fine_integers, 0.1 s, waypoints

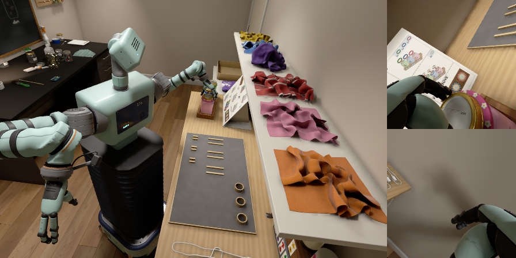R 358 -460 321, 0 0 -100, 50 -87 0, 81, tips 13 -10 103, 18 89 104, 3 90 105. L 130 611 147, 0 0 -100, -99 -13 0, 81, tips 13 10 103, 18 -88 104, 3 -90 106. Base. Camera 759 -533 852, -42 67 -61, 81 58 7
35792,-45976,32139,-30340,-8134,-3,8060,1263,-1034,10330,1783,8899,10427,339,8964,10528,13037,61149,14747,-23652,20668,36,8060,1254,1040,10328,1781,-8840,10449,291,-8978,10562,0,0,0

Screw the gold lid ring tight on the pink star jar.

35860,-45972,32135,-30277,-8286,-8,8060,1258,-1031,10331,1785,8896,10429,337,8961,10529,12029,61454,17926,-24259,19410,-457,8060,1262,1034,10343,1776,-8900,10427,298,-9001,10559,3,6,-4
